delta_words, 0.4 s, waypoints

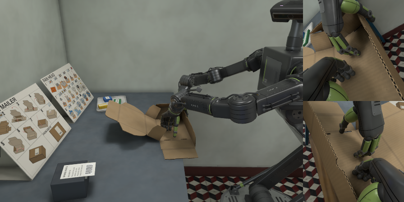R 150 581 1190, 16 99 1, -77 13 -62, 82, tips 15 -4 124, 21 94 126, 4 92 125, -13 95 122, -27 93 108. L 94 583 1069, -7 99 -12, 25 -10 -96, 70, tips 15 -4 125, 20 -89 125, 4 -89 126, -12 -90 121, -27 -92 108. Base. Camera 605, -1 36 93, 100 2 0

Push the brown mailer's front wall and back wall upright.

R left 2 down 14 away 3 tipright 1 close 6t498508501i500500500m499505501r500500500l499502499 L left 2 up 35 near 1 tipnear 3 ccw 1 tipright 1 open 26t500523495i502455482m500480498r500478497l499482490 B500500499
